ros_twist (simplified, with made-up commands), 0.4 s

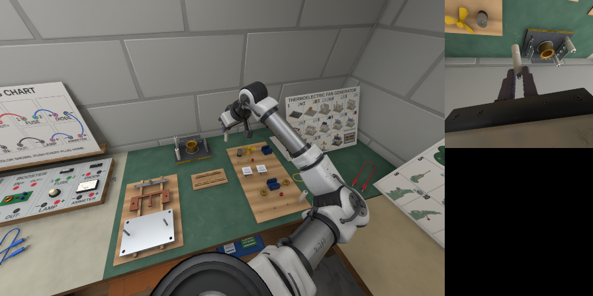R 786 -112 190, 48 25 -84, -46 89 0, 15. Base. Camera 252 -13 593, 72 -11 -69, -15 -99 0

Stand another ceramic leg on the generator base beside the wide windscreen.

twist: {linear: {x: 0.196, y: 0.142, z: 0.024}, angular: {x: 0.00, y: 0.00, z: 0.00}}
gripper: {position: 0.008}
cmd_vel: {linear: {x: 0.000, y: 0.000}, angular: {z: 0.000}}
